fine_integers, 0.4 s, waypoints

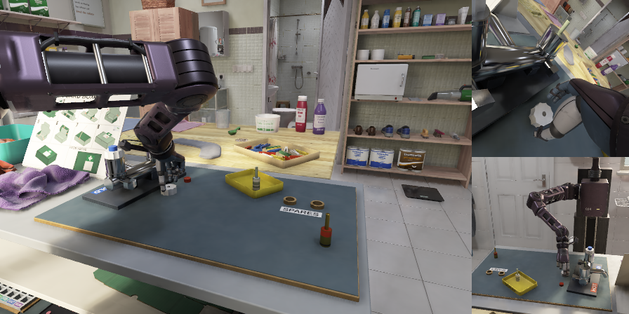R 567 -134 841, 0 0 -100, 99 17 0, 56, tips 13 5 105, 20 73 105, 5 74 105, -8 34 54, -18 33 49. Base. Camera -88 -573 1155, 90 32 -30, 34 -94 -1
56675,-13437,84117,20207,24052,59,5646,1277,451,10460,2037,7341,10540,487,7372,10535,-821,3412,5406,-1758,3323,4887,0,0,0

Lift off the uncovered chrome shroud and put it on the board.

61852,-7334,96573,20202,24060,47,5841,1214,326,10457,2035,7444,10537,486,7475,10535,-820,3399,5567,-1728,3332,4942,-2,-20,1
